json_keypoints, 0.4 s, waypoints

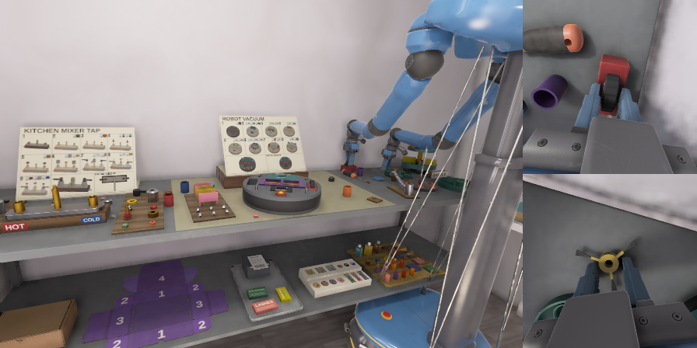R 619 -225 16, 13 6 -99, 43 -90 0, 35. L 637 40 56, 0 0 -100, 99 -12 0, 28. Base. Camera -699 1081 422, 91 -32 -28, -33 -94 4
{"right": {"points": [603.4, -232.7, 135.1, 606.8, -200.5, 16.3, 630.8, -250.2, 16.3]}, "left": {"points": [637.5, 39.8, 176.0, 660.9, 37.1, 56.0, 613.6, 42.9, 56.1]}, "base": [0.0, 0.0, 0.000]}

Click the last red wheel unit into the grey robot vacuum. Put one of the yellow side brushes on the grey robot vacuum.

{"right": {"points": [601.7, -232.1, 135.0, 609.0, -206.3, 16.1, 627.3, -244.3, 16.5]}, "left": {"points": [637.3, 39.8, 174.0, 651.0, 38.3, 54.0, 623.5, 41.7, 54.0]}, "base": [0.0, -0.1, 0.000]}
